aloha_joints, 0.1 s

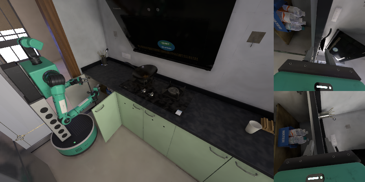R joints -19 6 -5 114 88 -31 8, 496 -125 789, 80 61 1, -1 -1 100, 40. L joints -20 7 -1 115 -91 34 8, 488 147 792, 79 -61 0, 0 0 100, 40. Torso joints 602. Base. Camera -107 -1328 1687, 59 51 -63, 64 -77 -3
[-0.351, 0.124, -0.023, 2.009, -1.581, 0.586, 0.140, 0.36, -0.325, 0.112, -0.081, 1.983, 1.540, -0.536, 0.137, 0.36, 0.602, 0.000, 0.000, 0.000]

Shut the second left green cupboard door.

[-0.353, 0.115, -0.018, 1.989, -1.555, 0.594, 0.102, 0.36, -0.326, 0.105, -0.077, 1.964, 1.568, -0.541, 0.099, 0.36, 0.628, 0.000, 0.000, 0.000]
